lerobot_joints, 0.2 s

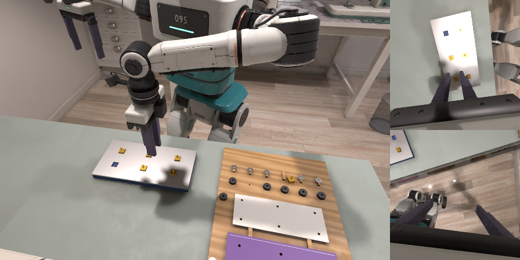R joints 118 79 -88 128 -66 110 -127, 299 -330 230, 0 0 -100, 0 -100 0, 128. L joints 109 31 -108 98 -75 80 -6, 466 132 120, 0 0 -100, -93 -36 0, 28. Torso joints 318. Base. Camera 766 479 587, -61 -42 -67, -57 82 0
{"right_j1.pos": 118.4, "right_j2.pos": 79.5, "right_j3.pos": -87.9, "right_j4.pos": 128.3, "right_j5.pos": -66.3, "right_j6.pos": 109.7, "right_j7.pos": -126.8, "right_grip.pos": 100, "left_j1.pos": 108.5, "left_j2.pos": 31.4, "left_j3.pos": -107.7, "left_j4.pos": 97.8, "left_j5.pos": -75.3, "left_j6.pos": 80.5, "left_j7.pos": -6.3, "left_grip.pos": 22, "t1.pos": 318.1, "forward.pos": 0.0, "left.pos": 0.0, "turn_left.pos": 0.0}

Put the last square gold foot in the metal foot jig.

{"right_j1.pos": 118.4, "right_j2.pos": 79.4, "right_j3.pos": -87.8, "right_j4.pos": 128.3, "right_j5.pos": -66.3, "right_j6.pos": 109.7, "right_j7.pos": -126.7, "right_grip.pos": 100, "left_j1.pos": 109.3, "left_j2.pos": 37.0, "left_j3.pos": -108.5, "left_j4.pos": 103.3, "left_j5.pos": -76.5, "left_j6.pos": 80.3, "left_j7.pos": -4.8, "left_grip.pos": 22, "t1.pos": 318.1, "forward.pos": 0.0, "left.pos": 0.0, "turn_left.pos": 0.0}
